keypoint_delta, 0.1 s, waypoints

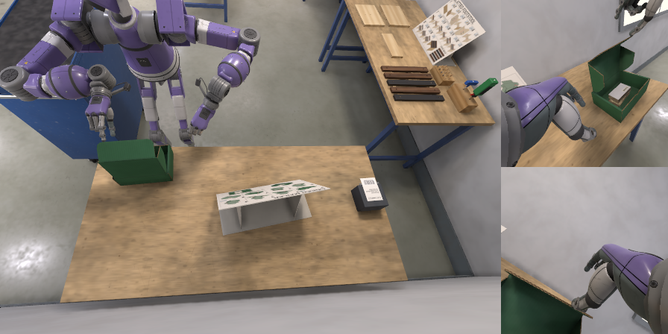R -456 716 464, 9 73 -68, 10 -69 -72, 42, tips 15 8 124, 15 86 125, 7 43 74, -10 40 66. L -185 831 587, -37 93 5, 29 6 96, 33, tips 15 -14 125, 15 -79 125, 6 -43 74, -10 -40 66. Base. Camera 1039, 7 89 45, 100 -8 0

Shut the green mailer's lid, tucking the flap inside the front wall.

R508474447492524557496543532t500500500i500500500m500500500r500501500 L500501500500500503498500495t500500500i500499500m500500499r500500500 B500500500
